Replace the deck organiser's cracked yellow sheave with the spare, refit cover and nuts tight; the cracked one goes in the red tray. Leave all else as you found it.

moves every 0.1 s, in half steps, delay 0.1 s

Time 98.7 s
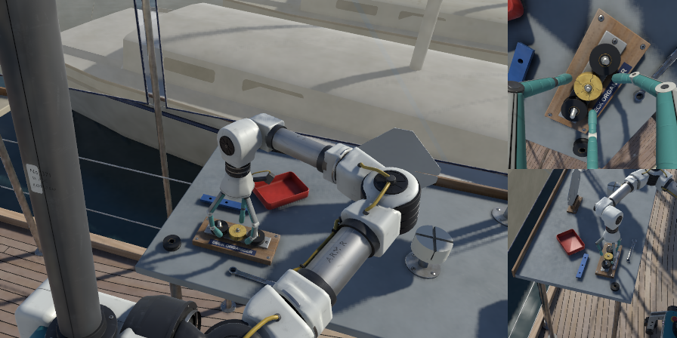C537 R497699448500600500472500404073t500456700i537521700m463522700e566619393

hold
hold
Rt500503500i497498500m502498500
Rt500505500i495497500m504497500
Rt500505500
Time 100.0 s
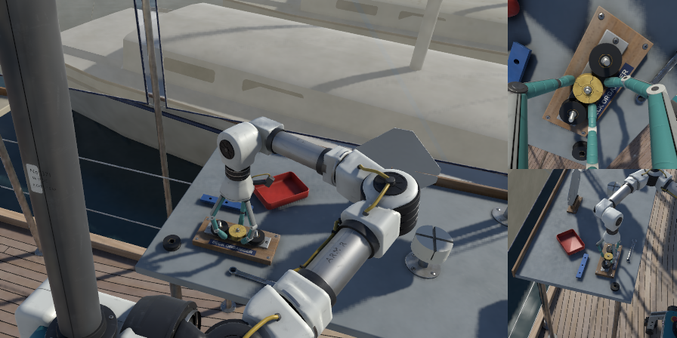C537 R497700448500600500472500404050t500462700i524514700m475514700e566619393

Ri495497500m505497500
Ri499499500m505497500
Ri499500499m505497499
Rt500505499i493496498m505497498
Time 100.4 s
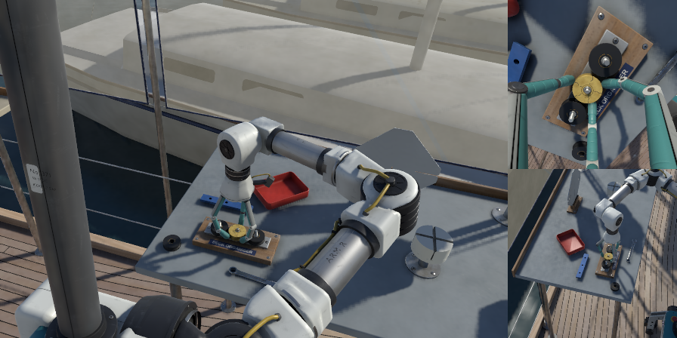C537 R497700448500600500472500404044t500462700i521512700m480512700e566619393

Rt500511498i486492495m511494496
Rt500516496i480488493m516490494
Rt500516497m516490494
Ri483487494
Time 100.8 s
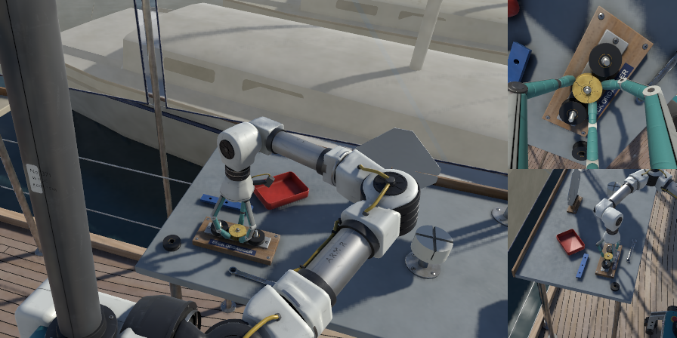C537 R497700448500600500472500404040t500463699i518512699m482511699e566619393

Rt500514497i485486494m516489494
hold
hold
R497486499
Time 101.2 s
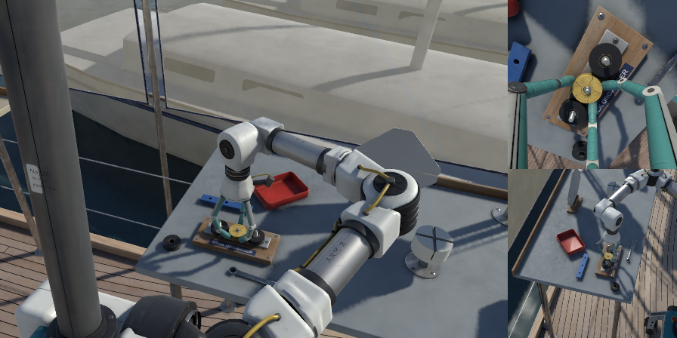C537 R497700448500600500472500404040t500463699i518512699m482511699e566619393

R497474499
R497464499
R497460499
R498452501
